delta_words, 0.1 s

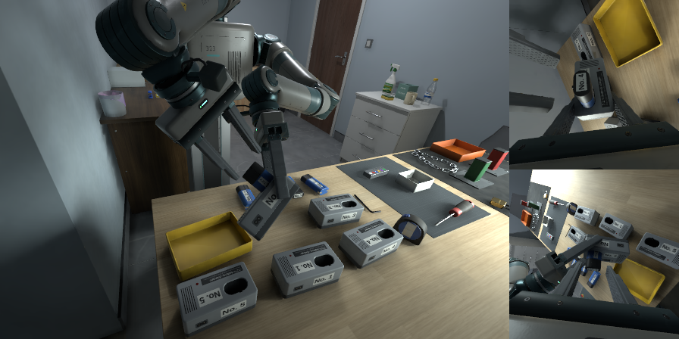R -9 223 402, 49 81 31, -59 57 -57, 58. L 70 306 408, 19 75 -64, -8 66 75, 75. Camera 1258, 3 52 86, 100 -6 0

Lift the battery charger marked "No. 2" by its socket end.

R up 1 tipaway 0 L left 1 up 3 away 2 tipnear 1 close 10
